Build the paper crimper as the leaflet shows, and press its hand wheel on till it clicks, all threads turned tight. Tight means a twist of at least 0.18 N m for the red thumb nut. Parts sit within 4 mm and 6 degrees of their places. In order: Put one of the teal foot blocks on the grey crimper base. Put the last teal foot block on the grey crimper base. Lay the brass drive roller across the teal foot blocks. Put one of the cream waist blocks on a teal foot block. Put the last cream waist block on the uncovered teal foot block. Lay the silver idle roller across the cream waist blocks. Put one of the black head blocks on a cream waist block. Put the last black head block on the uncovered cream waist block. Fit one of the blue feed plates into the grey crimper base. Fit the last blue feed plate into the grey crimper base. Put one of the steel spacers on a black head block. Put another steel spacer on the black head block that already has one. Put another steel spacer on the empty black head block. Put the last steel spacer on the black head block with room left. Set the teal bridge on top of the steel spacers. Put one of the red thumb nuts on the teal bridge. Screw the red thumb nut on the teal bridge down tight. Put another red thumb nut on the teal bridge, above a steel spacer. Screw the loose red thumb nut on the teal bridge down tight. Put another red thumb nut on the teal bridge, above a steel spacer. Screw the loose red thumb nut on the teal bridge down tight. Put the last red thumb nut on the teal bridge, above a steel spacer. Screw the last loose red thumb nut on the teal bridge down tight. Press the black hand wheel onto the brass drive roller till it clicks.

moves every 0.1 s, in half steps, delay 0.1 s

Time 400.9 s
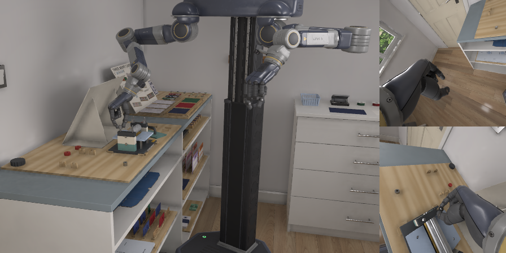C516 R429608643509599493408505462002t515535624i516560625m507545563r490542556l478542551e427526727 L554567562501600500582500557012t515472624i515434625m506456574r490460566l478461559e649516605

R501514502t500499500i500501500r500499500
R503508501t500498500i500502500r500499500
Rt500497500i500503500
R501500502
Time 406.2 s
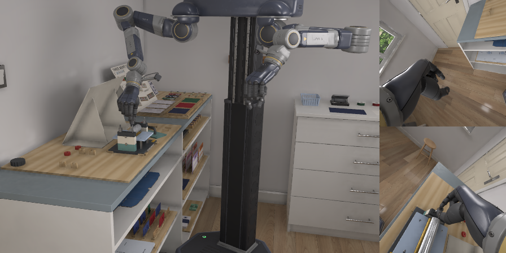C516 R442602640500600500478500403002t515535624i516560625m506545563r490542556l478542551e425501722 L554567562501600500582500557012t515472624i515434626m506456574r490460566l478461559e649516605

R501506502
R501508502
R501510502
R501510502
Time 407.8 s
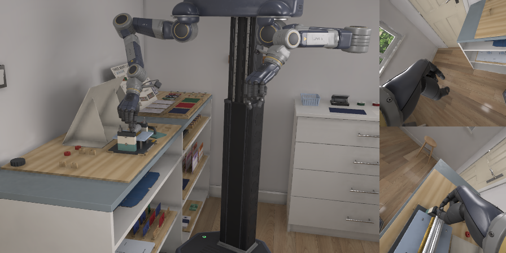C516 R442610640500600500478500403002t515535624i516560625m506545563r490542556l478542551e424510723 L554567562501600500582500557012t515472624i515434626m506456574r490460566l478461559e649516605

Rt500498500i500502500r500499500
Rt500497500i500503500
Rt500496500i500504500
Rt500496500m500500501
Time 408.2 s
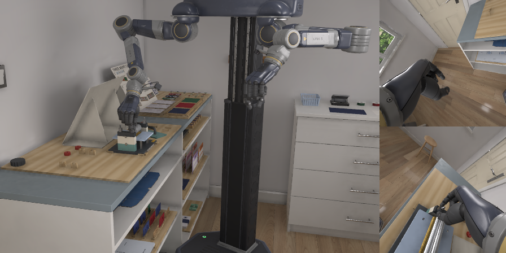C516 R442612640500600500478500403007t515532624i516563625m506545563r490542556l478542551e424512723 L554567562501600500582500557012t515472624i515434626m506456574r490460566l478461559e649516605

Rt500497500m500499505r500498503l501498503
Rt500498500m500499504r500499506l500498505
R501492502m500497505l500499504
R501484502m500498504r500500503l500499502
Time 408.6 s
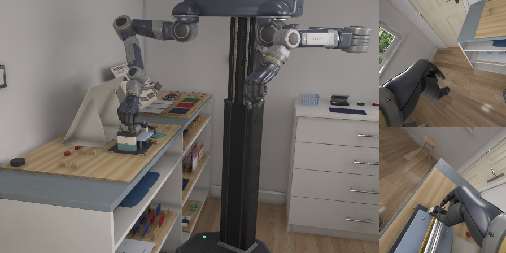C516 R442612640500600500478500403011t515528624i516566626m506544567r491540561l479540555e424512723 L554567562501600500582500557012t515472624i515434626m506456574r490460566l478461559e649516605

Rm500499504r500500502l500500502e505504515
Rr500500502e511532530
Rm500500502l500500502e516544537
Rm500501502r500500502e520550538
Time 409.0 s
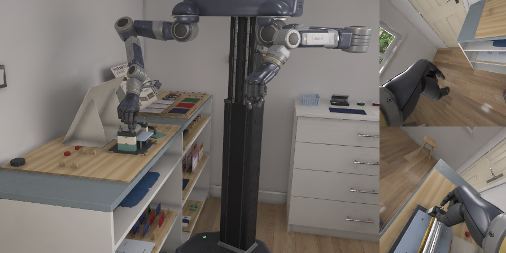C516 R442610640500600500478500403011t515528624i516566626m507542571r491541563l478540557e425514727 L554567562500600500582500557012t515472624i515434625m506456574r490460566l478461559e649516606

Rr500500502l500500502e524554538
Re528556535
R501498502m500501501l501500501e532558534
R503474501498502501500e520524525
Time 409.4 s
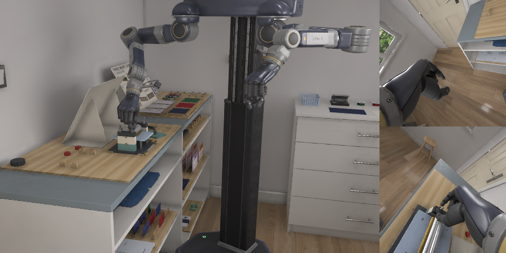C516 R442610640500600500478500403011t515528624i516566626m507543573r491541566l478539559e431525735 L554567562501600500582500557012t515472624i515434625m506456574r490460566l478461559e649516605

R503438501e504476513
R501408502500506500500e492436509
R501390502502508499500
R501386504502508499500
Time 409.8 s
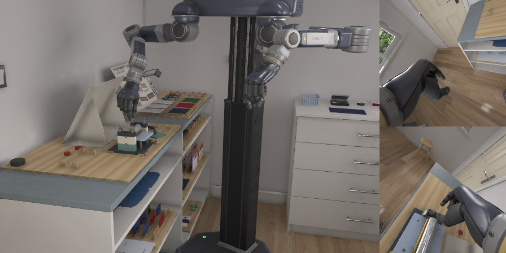C516 R442598640500600499475499403011t515528624i516566626m507543574r491541566l479539559e433522739 L554567562501600500582500557012t515472624i515434625m506456574r490460566l478461559e649516605

R501394504500506500500
R503418501500504500500
R503448501500504500500e505452503
R501474502
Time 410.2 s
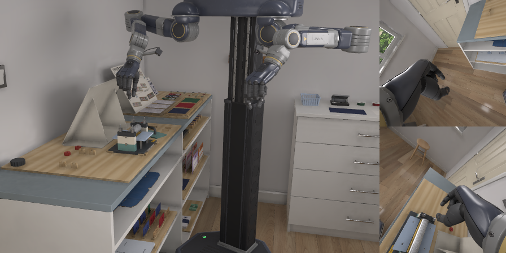C516 R442574640499600500470500405011t515528624i516566626m507543574r491541566l479539559e433504740 L554567562500600500582500557012t515472624i515434625m506456574r490460566l478461559e649516605

hold
hold
R501500502
hold
B498499498
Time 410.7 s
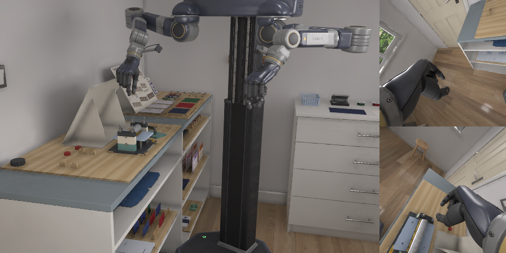C516 R442572640499600500470500405011t515528624i516566626m507543574r491541566l479539559e434501740 L554567562501600500582500557012t515472624i515434625m506456574r490460566l478461559e648516605

B490496488
B476492473
B462489457
B452486446
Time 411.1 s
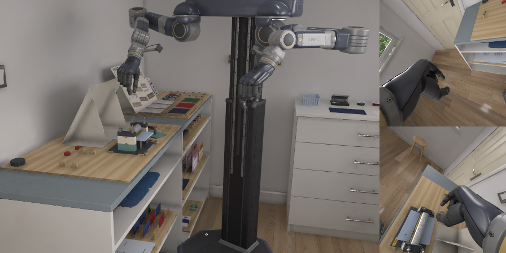C516 R442573651500600501464501407011t515528624i516566626m507543574r491541566l479539559e438501750 L549568567501600501585499552012t515472624i515434625m506456574r490460566l478461559e647516607

B447484440
B447484440
B452486445
B462489456
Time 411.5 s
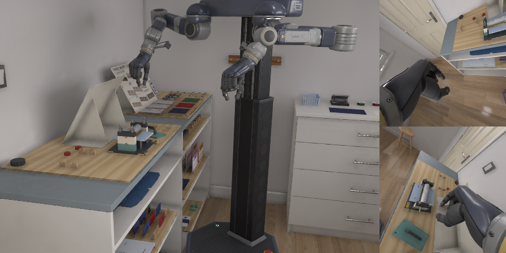C516 R447572697499600500448499415011t515528624i516566626m507543574r491541566l479539559e459501790 L538566595500600499593500536012t515472624i515434626m506456574r490460566l478461559e640516613

B476492471
B490497488
hold
hold
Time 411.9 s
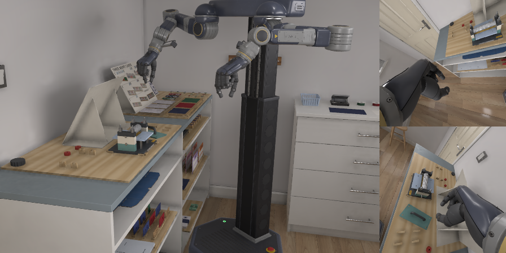C516 R452572713499600500442499419011t515528624i516566626m507543574r491541566l479539559e473501809 L535567604500600499596500529012t515472624i515434625m506456574r490460566l478461559e637516616

hold
hold
hold
hold
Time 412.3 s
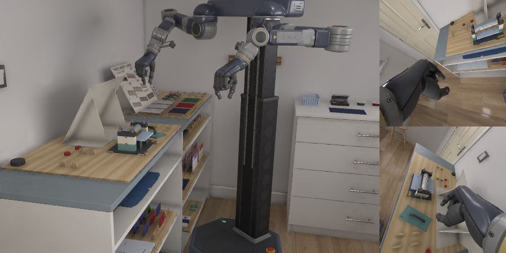C516 R450573711500600500442500418011t515528624i516566626m507543574r491541566l479539559e473501809 L534567602501600500596499529012t515472624i515434626m506456574r490460566l478461559e637516615

hold
hold
R499500498
hold
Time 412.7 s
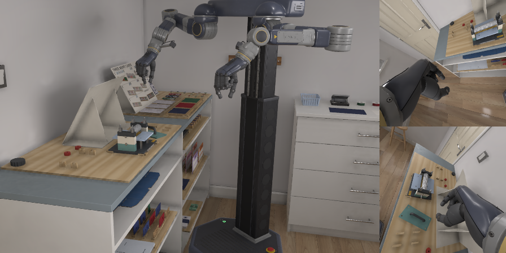C516 R450572711500600500442500418011t515528624i516566626m507543574r491541566l479539559e473501809 L534567603501600500596500530012t515472624i515434625m506456574r490460566l478461559e637516616

R503506503e500506500 L503504503e500506500
R503518503e500518500 L503516503e500518500
R503530503e500532500 L503530503e500532500
R501540502e498542501 L501542502e499542498
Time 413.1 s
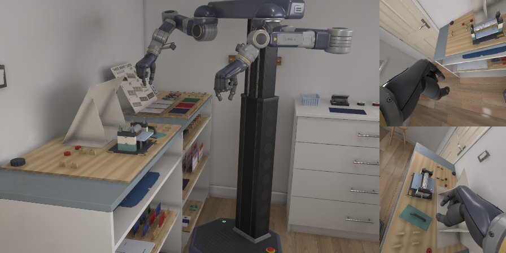C516 R451575712500600500442500418011t515528624i516566626m507543574r491541566l479539559e473503809 L534570603500600500596500529012t515472624i515434626m506456574r490460566l478461559e637518616

R500548500e496548499 L500548500e500544500
R500540500e497542499 L502540499e500538500
R503534501e500538500 L503536501e500536500
R503534503e500534500 L503534503e500536500
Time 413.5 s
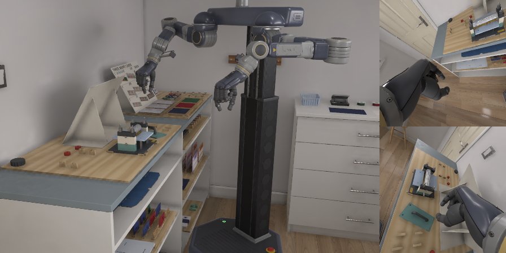C516 R450584711500600500442500418011t515528624i516566626m507543574r491541566l479539559e473512809 L534579602500600500596500529012t515472624i515434625m506456574r490460566l478461559e637527616

R503534501e499534498 L503532503e499534498
R503538501e499540498 L503538501e499540498
R503544501e499546498 L500544500e499546498
R500542500e500544500 L500544500e499544498
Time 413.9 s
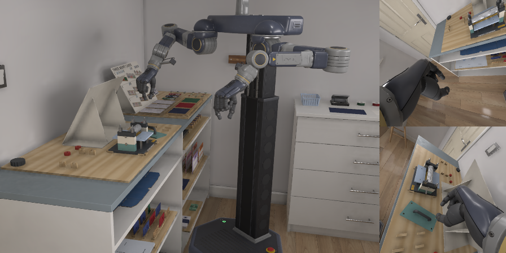C516 R451592712499600500442500418011t515528624i516566626m507543574r491541566l479539559e473521809 L534587603500600500596500529012t515472624i515434626m506456574r490460566l478461559e637535616

R500544500e499544498 L501544502e500544500
R503542501e500544500 L503542503e500544500
R503542501e500544500 L503542501e500544500
R503542501e500542500 L503540501e499544498
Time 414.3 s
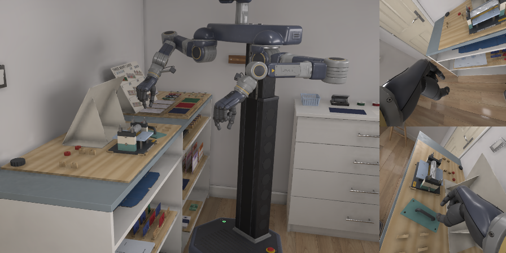C516 R451602711500600500442500418011t515528624i516566626m507543574r491541566l479539559e473531809 L534597603500600500596500529012t515472624i515434625m506456574r490460566l478461559e637545616

R501536502e502536499 L501534502e499540498
R501524502e502526499 L501524502e499528498
Le502514499
L503502501
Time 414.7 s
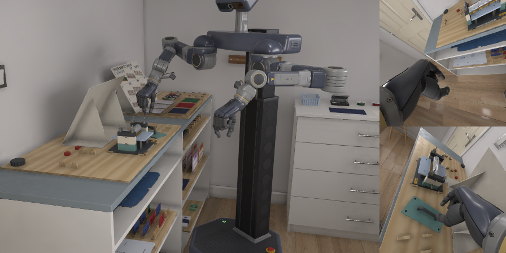C516 R450610711500600500442500418011t515528624i516566626m507543574r491541566l479539559e473539809 L534605603500600500596500530012t515472624i515434626m506456574r490460566l478461559e637554616

R503500501
hold
hold
R501508502
R503518501500502500500
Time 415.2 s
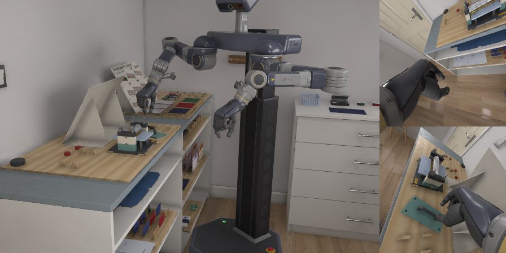C516 R451610711499600500442500418011t515528624i516566626m507543574r491541566l479539559e473539809 L534605603500600500596500529012t515472624i515434625m506456574r490460566l478461559e637554616

R503530501500504500500
R503536501
R503532501500502500500
R503522501500502500500
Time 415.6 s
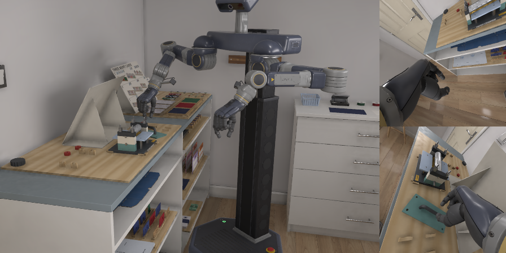C516 R451617712500600500441500420011t515528624i516566626m507543574r491541566l479539559e472545809 L534605603500600500596500529012t515472624i515434625m506456574r490460566l478461559e637554616

R503510501
hold
R501500502
hold
hold
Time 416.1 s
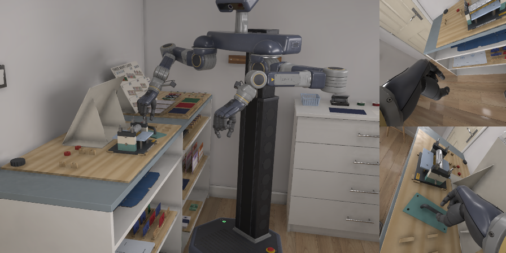C516 R451619712500600500440500420011t515528624i516566626m507543574r491541566l479539559e471548809 L534605603500600500596500529012t515472624i515434625m506456574r490460566l478461559e637554616

hold
R501510502
R501524502498502501500
R503536501
R503538501t500504500i500496500e499532498
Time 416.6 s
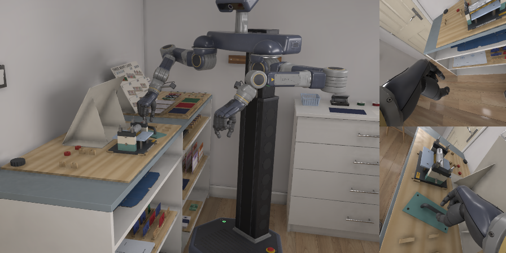C516 R451621712500600500440500420011t515528624i516566626m507543574r491541566l479539559e472551809 L534605603500600500596500529012t515472624i515434626m506456574r490460566l478461559e637554616

R503526501t500505500i500495500
R500512500i500495500
R500504500t500504500i500494500
R503500501t500504500i500495500
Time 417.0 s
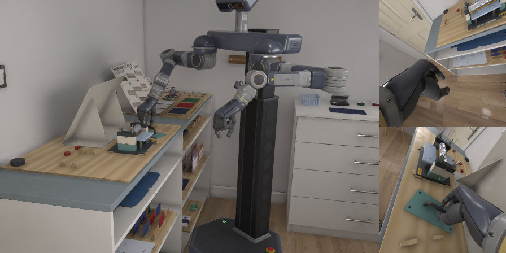C516 R451628711500600500439500421005t515532624i516562626m507543574r491541566l479539559e472556809 L534605603501600500596500529012t515472624i515434626m506456574r490460566l478461559e637554616

Rt500504500i501494500
Rt500501500i500497499
Rt500505498i501493497m500500499r500500499l500500499
R501492502500502500500t501508497i502491496m500500497r499500497l500500497
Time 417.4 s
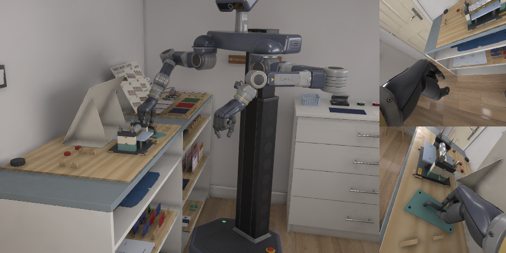C516 R451628711500600500439499421001t515534625i516558626m507543574r491541566l479539559e472556809 L534605603500600500596500529012t515472624i515434625m506456574r490460566l478461559e637554616

R502480499500504500500
R500456494500510500500t501509497m500500497r500500497
R498430488500520500500i501492498m500500497r500500497l501501498
R497408482500530500500m500500497l501501498e468458472 Le502500499
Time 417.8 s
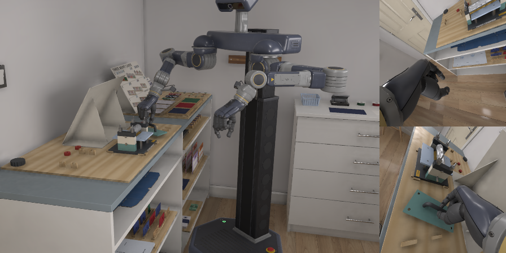C516 R451623711500600500436500423001t515535624i517557625m507543571r490540563l479539556e471554808 L534605603501600500596500529012t515472624i515434626m506456574r490460566l478461559e637554616

R497394476500538500500m500500497r500500497l501501498e455444457
R496386474500540500500t501508498i501491497m500500497l500500498e454434445
R496386472500540500500m500500497r500501497l500500498e455434435
R494400466500542500500e445464419
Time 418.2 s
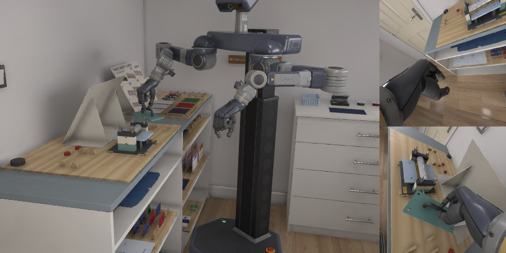C516 R449601706500600500418499442001t515535624i516557626m507544567r490540559l479540554e463543800 L534605603501600500596500530012t515472624i515434626m506456574r490460566l478461559e637554616

R493418456500542500500m500500497r500501498l500501498e435500399
R487454437502542499500e433508370
R483490417501542497500
R481516403500544500500m500501499r499501499l500501499
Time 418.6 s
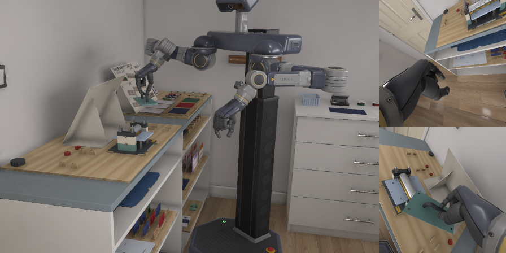C516 R448584698499600499406499467001t515535624i516557626m507544564r490541557l479541552e450540779 L534605603500600500596500530012t515472624i515434626m506456574r490460566l478461559e637554616

R481530397501542502500e477496352
R481538399501540502500e496484359
R482536407500538500500e508490376
R483530426498530501500e512508402
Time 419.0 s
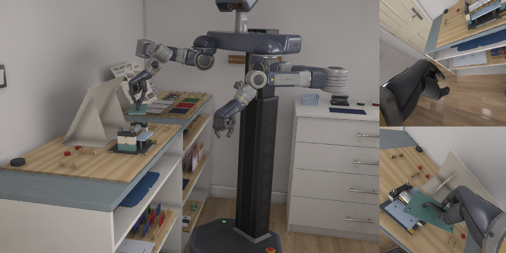C516 R443589676500600500400500499001t515535624i516557626m507545563r490542556l478542551e445537747 L534605603501600500596500529012t515472624i515434626m506456574r490460566l478461559e637554616

R488526447498522501500
R491516469499514503500
R496506487498508501500
R499502496
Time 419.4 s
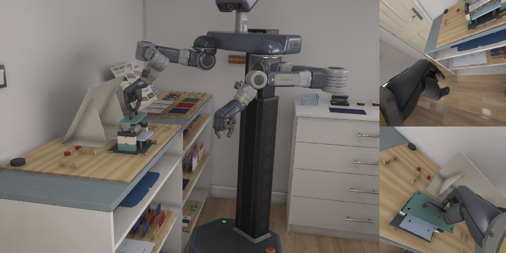C516 R440596660500600500402500521001t515535624i516557626m507545563r490542556l478542551e447540731 L534605602500600500596500529012t515472624i515434625m506456574r490460566l478461559e637554616

R501500502500500500500
hold
hold
hold
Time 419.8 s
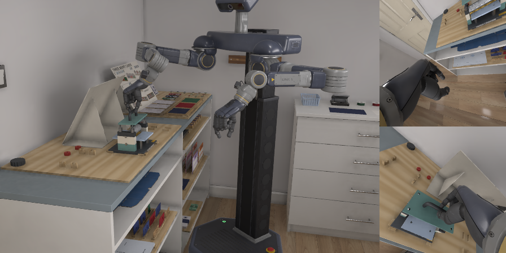C516 R440596660500600500402500522001t515535624i516557626m507545563r490542556l478542551e447540730 L534605603500600500596500529012t515472624i515434625m506456574r490460566l478461559e637554616

R499498504499504503500
R500498506498508507500
R500500506497506505500t502509497r500501500
R501502504 L501498502
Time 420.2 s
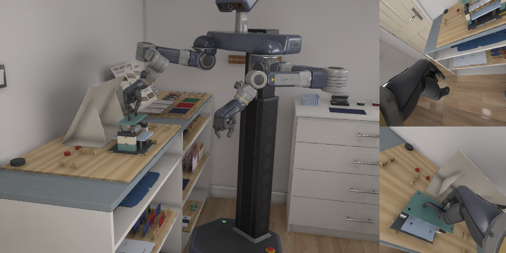C516 R439596660499600500403499524001t515535624i516557626m507545563r490542556l478542551e447540729 L534605603500600500596500529012t515472624i515434625m506456574r490460566l478461559e637554616

R501506502
R501508502
R501508504
R501508504
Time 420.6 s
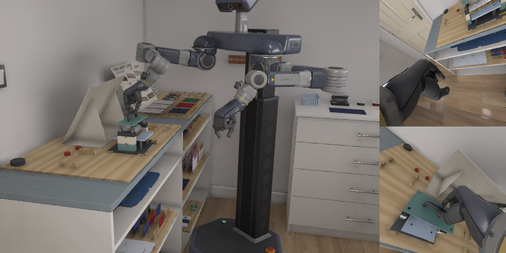C516 R439597660497600499403497526001t516535624i516557626m507545563r490543556l478542551e447541729 L534605602500600500596500529012t515472624i515434626m506456574r490460566l478461559e637554616

R501508502
R501508502
R501508502
R501506504
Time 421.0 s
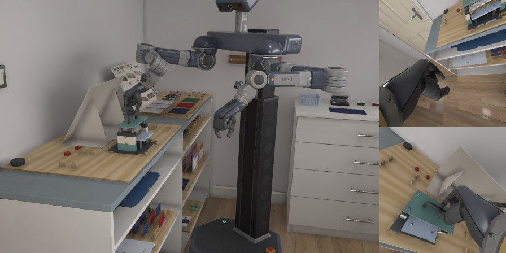C516 R439600660497600499403498526001t516535624i516557626m507545563r490543556l478542551e447542729 L534605602500600500596500529012t515472624i515434626m506456574r490460566l478461559e637554616

R501506504
R501508504
hold
hold
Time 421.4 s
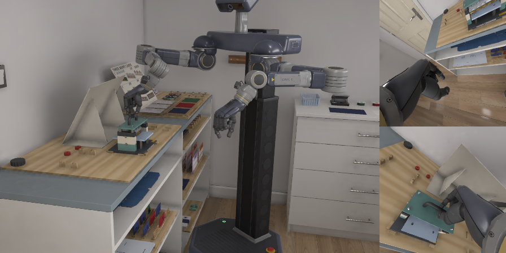C516 R439601660497600499403497526001t516535624i516557626m507545563r490543556l478542551e447543729 L534605602500600500596500529012t515472624i515434625m506456574r490460566l478461559e637554616

R499502503t501506499i501494498
Rt500502499i500498499
Rt500499500i500501500
Rt500498500i500502500
R501500504t501497500i500503500
Rt500496500i499505500
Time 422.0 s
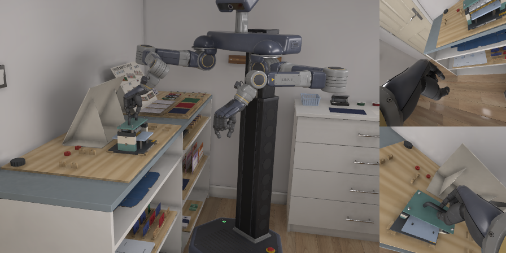C516 R439602660497600499403498526004t515532624i516559625m507545563r490543556l478542551e447544729 L534605602500600500596500529012t515472624i515434626m506456574r490460566l478461559e637554616

Rt500496500i499506500m500499505r500498503l500498504
Rt499498500m500499504r500497504l500499503
Rm499499508r500498506l501498506
Rl500500503
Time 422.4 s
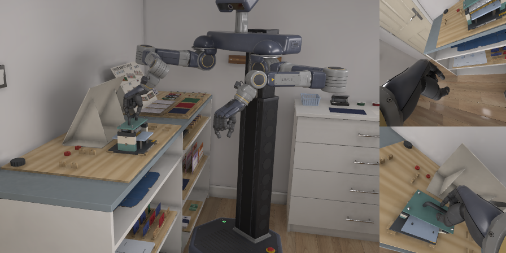C516 R439602660497600499403498526010t515529624i515565625m507544567r490540559l478541554e447544729 L534605602500600500596500529012t515472624i515434625m506456574r490460566l478461559e637554616

Rm500501504l500500503
Rm500500502r500500502l500500502
Rm500500502r500500502
Rm500500502r500500502
Rm500500502r500500502l501500501
hold
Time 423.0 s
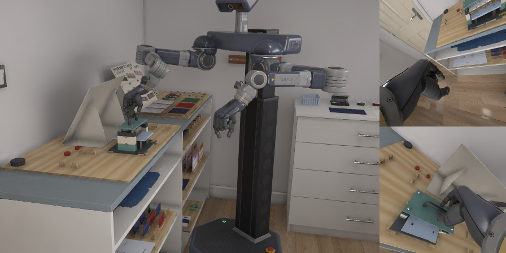C516 R439602660497600499403498526010t515529624i515565625m506543573r490540564l478540558e447544729 L534605602500600500596500529012t515472624i515434625m506456574r490460566l478461559e637554616

R500492506e501490502
R500484513l500499501e500484506
R501468529e497472524
R501454552e498448542
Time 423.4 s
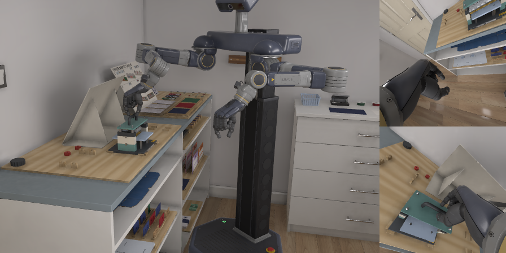C516 R439599662497600499403497526010t515529624i515565625m506543574r490540566l479539559e447542730 L534605602500600500596500529012t515472624i515434625m506456574r490460566l478461559e637554616

R500448575e497444570
R500452594t500495500i500504500e496460589
R498476603501498497500t500493500i500507500e497482599
R499506605i500506500e498508603
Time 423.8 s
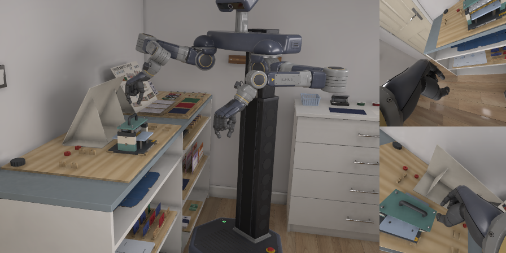C516 R439590676497600499403497526011t515528624i515566625m506543574r490540566l478539560e446531745 L534605602500600500596500529012t515472624i515434625m506456574r490460566l478461559e637554616

R500532607e500538602
R500546609e508548606
R498552609501498497500e523530614
R500552609e538504610
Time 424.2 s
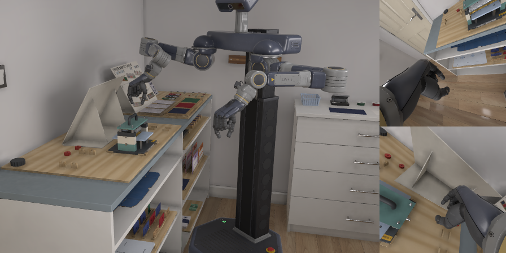C516 R439597702498600499403498524020t515522624i515572625m506543574r490540566l478539560e447537768 L534605603500600500596500529012t515472624i515434625m506456574r490460566l478461559e637554616

R503550610e551500610
R502550608e560510607
R500554607502498499500e572514603
R499554605e583510598
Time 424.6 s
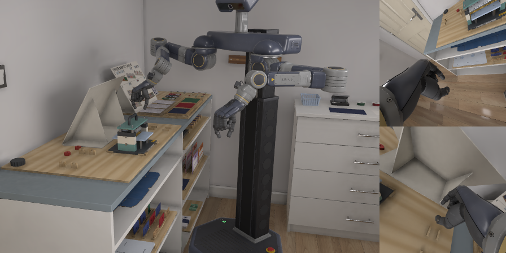C516 R439608726499600499403499523020t515522624i515572625m506543574r490540566l478539560e458539793 L534605603500600500596500529012t515472624i515434626m506456574r490460566l478461559e637554616

R501554598e585512587
R501552592499500498500e584506568
R501548579
R501540565500498500500
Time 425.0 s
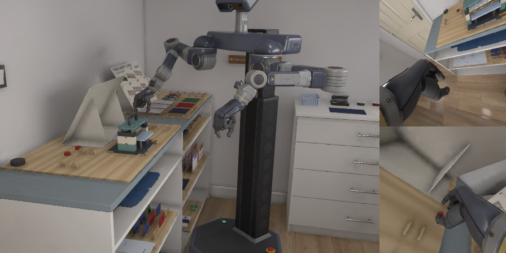C516 R439620747500600500403500523020t515522624i515572625m506543574r490540566l478539560e477541812 L534605603501600500596500529012t515472624i515434625m506456574r490460566l478461559e637554616

R501528544
R501514525
R501504510
R501500504
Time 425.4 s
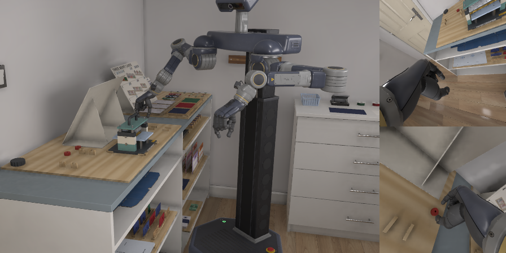C516 R439626755500600500402500521020t515522624i515572625m506543574r490540566l478539560e487542818 L534605603500600500596500530012t515472624i515434626m506456574r490460566l478461559e637554615

hold
hold
R502510499
R502522499
R502532499e487526493
